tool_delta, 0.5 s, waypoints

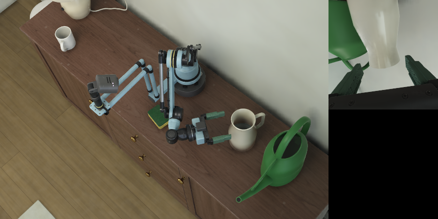R 42 1726 852, 98 4 19, -19 0 98, 94. Camera 1909, -10 87 48, 99 11 0

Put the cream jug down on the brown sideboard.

R494500497501500501500
